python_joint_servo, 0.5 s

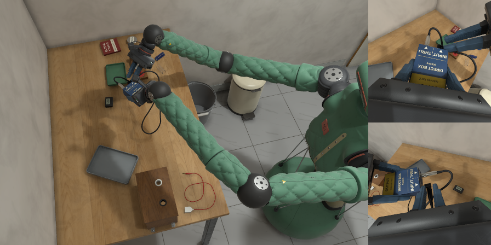R joints 72 32 -27 78 -112 89 -16, 1008 -315 312, 54 48 -69, 67 -74 2, 17. L joints 108 9 -96 68 -84 47 15, 990 -237 295, 49 -55 -68, -74 -67 0, 70. Torso joints 479. Camera 882 631 1457, -6 -51 -86, -99 10 1
right.servo_j([1.251, 0.566, -0.467, 1.363, -1.957, 1.559, -0.281])
right.gripper.move(0.017)
left.servo_j([1.880, 0.152, -1.682, 1.190, -1.467, 0.812, 0.265])
left.gripper.move(0.070)
torso.move(0.479)

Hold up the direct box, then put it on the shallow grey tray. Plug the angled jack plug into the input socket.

right.servo_j([1.292, 0.541, -0.488, 1.247, -1.957, 1.546, -0.330])
left.servo_j([1.881, 0.153, -1.682, 1.192, -1.468, 0.811, 0.266])
left.gripper.move(0.060)
